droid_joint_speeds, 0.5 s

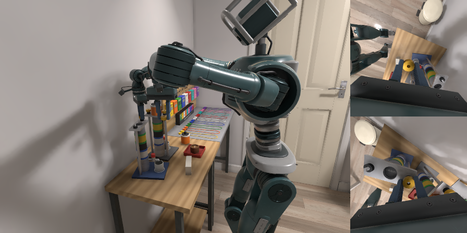R joints 107 12 -117 63 -64 78 10, 573 -88 297, 0 0 -100, 55 -83 0, 29. L joints 112 35 -99 110 109 -88 159, 400 110 362, -1 0 -100, 100 -7 -1, 27. Torso joints 483. Base. Camera 209 846 608, 18 -93 -31, -98 -18 -5

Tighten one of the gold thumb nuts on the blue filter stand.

[-0.07, 0.03, 0.15, 0.00, -0.15, 0.08, -1.72, 0.60, 0.00, 0.00, 0.00, 0.00, 0.00, 0.00, 0.00, 0.84, 0.000, 0.000, 0.000, 0.000]
